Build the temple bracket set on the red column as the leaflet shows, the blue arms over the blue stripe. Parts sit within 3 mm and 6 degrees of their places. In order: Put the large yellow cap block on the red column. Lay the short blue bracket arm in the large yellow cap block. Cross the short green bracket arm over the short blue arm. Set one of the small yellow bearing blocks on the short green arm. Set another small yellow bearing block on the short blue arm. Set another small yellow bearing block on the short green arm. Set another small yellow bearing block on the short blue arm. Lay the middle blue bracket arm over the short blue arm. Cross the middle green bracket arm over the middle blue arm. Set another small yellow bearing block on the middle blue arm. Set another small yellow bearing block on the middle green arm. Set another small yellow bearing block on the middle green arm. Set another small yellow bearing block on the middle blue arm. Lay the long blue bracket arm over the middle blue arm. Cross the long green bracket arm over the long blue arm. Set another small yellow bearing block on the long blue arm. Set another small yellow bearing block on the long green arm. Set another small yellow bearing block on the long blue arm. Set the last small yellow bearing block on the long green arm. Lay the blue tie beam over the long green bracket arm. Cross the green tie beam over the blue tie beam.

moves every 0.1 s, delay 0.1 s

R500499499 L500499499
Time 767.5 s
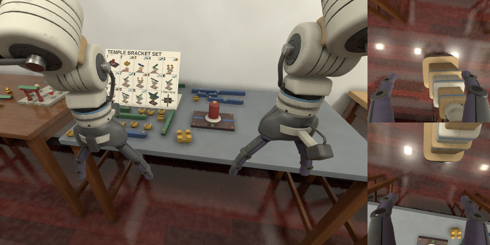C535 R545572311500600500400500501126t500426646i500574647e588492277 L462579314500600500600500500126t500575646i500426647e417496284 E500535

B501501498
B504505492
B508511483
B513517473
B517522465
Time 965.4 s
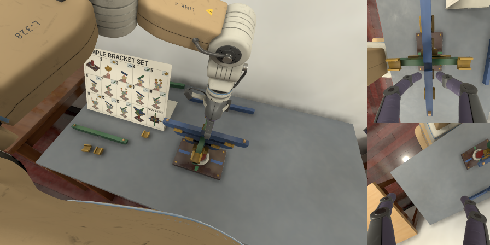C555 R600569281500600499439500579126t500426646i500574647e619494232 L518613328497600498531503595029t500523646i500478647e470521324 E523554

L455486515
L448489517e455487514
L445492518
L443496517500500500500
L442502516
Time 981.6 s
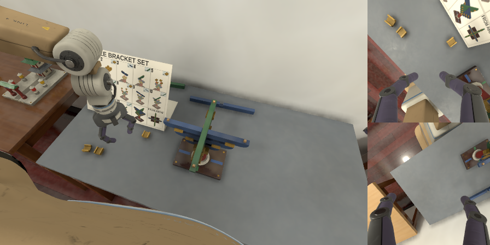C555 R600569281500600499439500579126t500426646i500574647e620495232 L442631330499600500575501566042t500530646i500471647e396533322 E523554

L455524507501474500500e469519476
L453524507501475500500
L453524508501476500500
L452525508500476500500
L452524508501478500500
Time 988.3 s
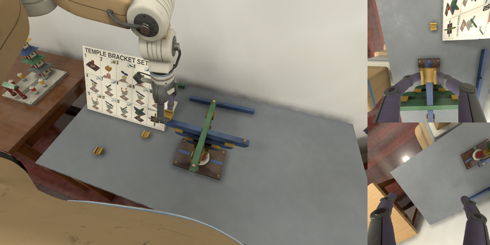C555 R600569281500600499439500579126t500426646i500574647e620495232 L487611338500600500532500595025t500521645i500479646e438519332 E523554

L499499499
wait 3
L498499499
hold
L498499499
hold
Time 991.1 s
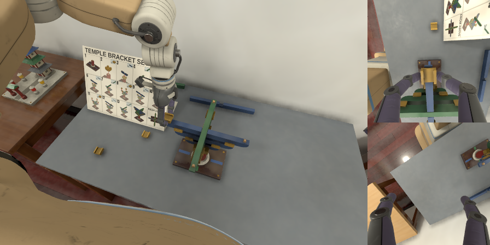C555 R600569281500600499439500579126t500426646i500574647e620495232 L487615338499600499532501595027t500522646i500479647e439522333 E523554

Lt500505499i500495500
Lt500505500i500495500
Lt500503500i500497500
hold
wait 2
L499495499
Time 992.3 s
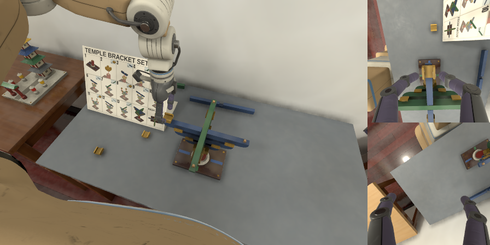C555 R600569281500600499439500579126t500426646i500574647e620495232 L486609338499600499531501595040t500529646i500472647e438519332 E523554

L458492508500484500500
L451496508500480500500
L450502507500478500500
L450507506500476501500
L452512504500474501500
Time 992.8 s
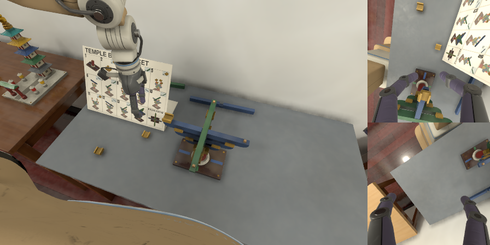C555 R600569281500600499439500579126t500426646i500574647e620495232 L464607343500600499498501600042t500530646i500471647e419516329 E523554

L454517501500473500500
L458523497500473500500
L461528495500473501500
L465530494501473501500
L467532493501473500500
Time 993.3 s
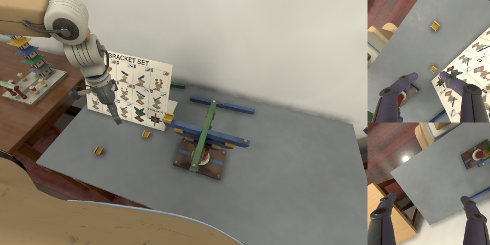C555 R600569281500600499439500579126t500426646i500574647e620495232 L442619343500600499452501587042t500530646i500471647e400525323 E523554

L469535491501473500500
L470537490501473500500
L470538490500474500500
L470537490500475500500e486522487
L469538490501476500500e487521487
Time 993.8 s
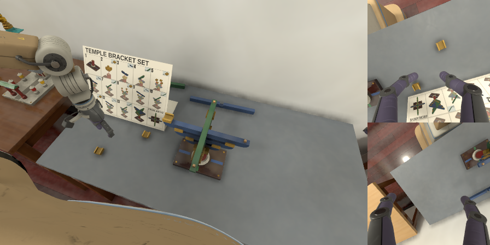C555 R600569281500600499439500579126t500426646i500574647e620495232 L424641338500600499414501551042t500530646i500471647e387538315 E523554

L469536491501479500500
L472530493501483500500
L477523495501487500500
L484514497501492500500
L491506498
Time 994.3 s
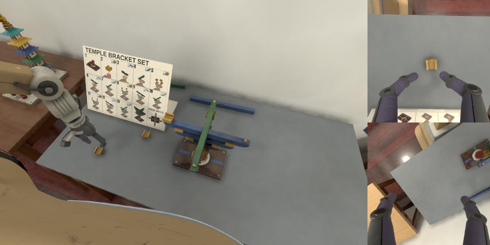C555 R601569281500600499439501579126t500426646i500574647e620495232 L411655336500600500403500526042t500530646i500471647e384544311 E523554

L497501498500499500500
hold
hold
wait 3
L502498499
hold
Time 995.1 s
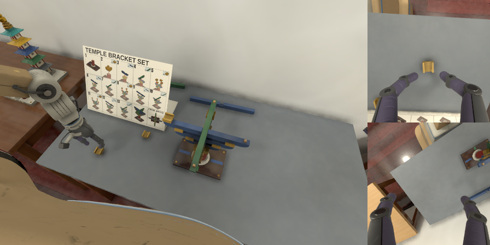C555 R600569281500600499439501579126t500426646i500574647e620495232 L410657336500600500403500524042t500530646i500471647e384545311 E523554

hold
hold
L501502498
L500508498
L500514499
L501517499
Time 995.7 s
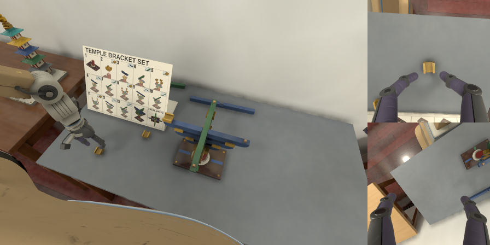C555 R600569281500600499439501579126t500426646i500574647e620495232 L410658336500600500403500524042t500530646i500471647e384545312 E523554

L501517499501501500500
L500516499
L500512499
L501509498t500495500i500505500
L500505499
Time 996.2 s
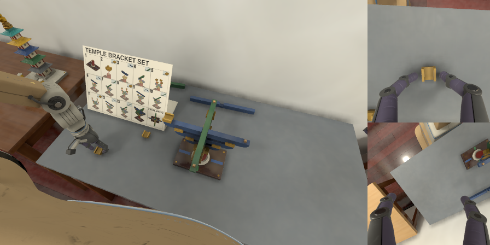C555 R600569281500600499439501579126t500426646i500574647e620495232 L410667335500600500403500525042t500530646i500471647e388550314 E523554

L500503499t500495500i500505500
Lt500495500i500505500
Lt500495500i500505500
Lt500495500i500505500
Lt500499500i500502500
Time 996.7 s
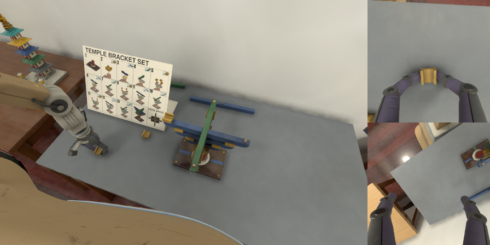C555 R600569281500600499439501579126t500426646i500574647e620495232 L410670336500600500403500525027t500522646i500478647e389552315 E523554

Lt500496498i500508497
Lt500492497i500514495
Lt500489496i500517494
L501497499i500515495
L501496499i500515495
L500494499
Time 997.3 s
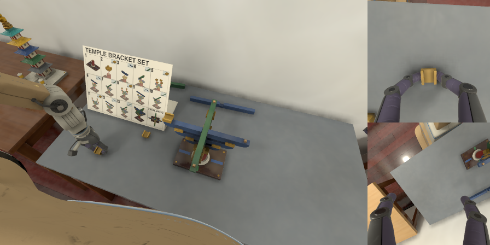C555 R600569281500600499439501579126t500426646i500574647e620495232 L410669335500600500403500525025t500521646i500480646e389552315 E523554

L500491499
L500484499
L502476499500501500500
L509472500500506500500
L518471500500512500500
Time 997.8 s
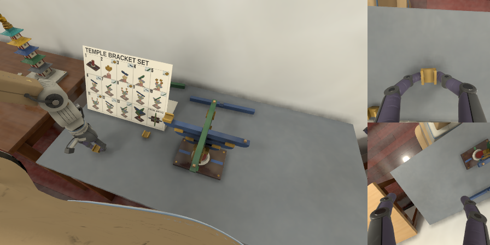C555 R600569281500600499439501579126t500426646i500574647e620495232 L410663336500600500403500525025t500521646i500480646e386548313 E523554

L527471500500518500500
L532471500499523501500
L534471499499527501500
L534471499500529500500
L532473497500529500500
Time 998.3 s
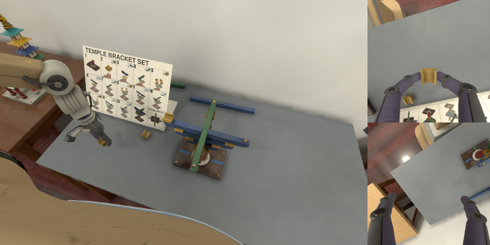C555 R601569281500600499439501579126t500426646i500574647e620495232 L424648336500600500418500557025t500521646i500480646e388543315 E523554

L531474496499530500500
L530474495499530500500e519488515
L529474495500530500500e519487514
L528475493500531500500e520486514
L526476492499530500500
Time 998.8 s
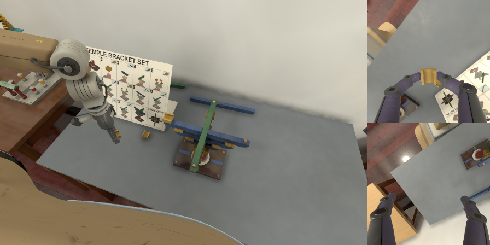C555 R600569281500600499439501579126t500426646i500574647e620495232 L440635335500600500459500591025t500521646i500480646e396537322 E523554

L526476491500530500500
L526477490500531500500
L525478490500530500500
L526478489499530500500
L526479487499530500500
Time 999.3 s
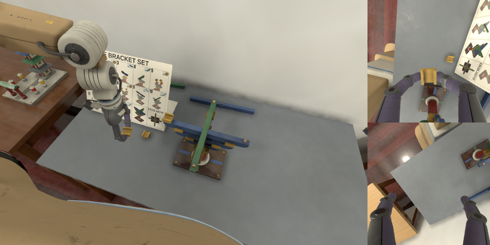C555 R600569281500600499439501579126t500426646i500574647e620495232 L453624331500600500514500599025t500521646i500480646e406531327 E523554

L526479486500531500500e527483508
L526481485500531500500e531475506
L526482483500530500500e532476504
L527483482500530500500e531482503
L527484482500530500500
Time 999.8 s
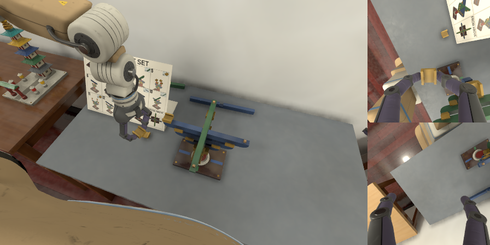C555 R600569281500600499439501579126t500426646i500574647e620495232 L467614323500600500564500577025t500521646i500480646e420520331 E523554

L528486480499531500500
L529488479499529500500
L530490478500529500500
L531492477500530499500
L533495477499529499500
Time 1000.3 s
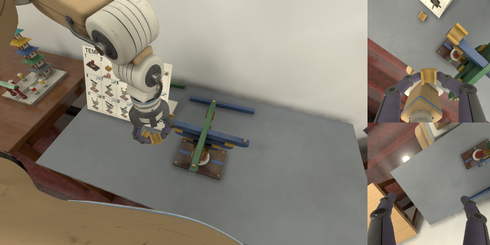C555 R600569281500600499439501579126t500426646i500574647e620495232 L482607313499600500595501532025t500521646i500480646e438514331 E523554

L535497476499529500500e543495492
L535500477500527500500
L535501478500525499500
L529503481500519499500
L523504486500515499500
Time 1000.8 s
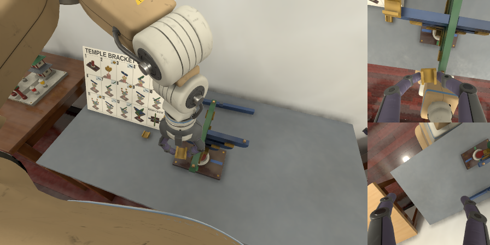C555 R600569281500600499439500579126t500426646i500574647e619495232 L500607302499600500598501482025t500521646i500480646e460513326 E523554

L513506492500508499500
L505508496500503499500
L500506499
L499504500
hold
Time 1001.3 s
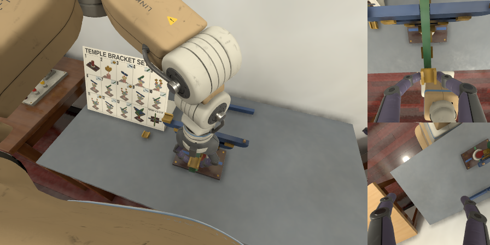C555 R600569281500600499439500579126t500426646i500574647e619495232 L507611298500600500595500468025t500521646i500480646e468516324 E523554

L499500499500500500500
hold
hold
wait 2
L497499500
L496499500
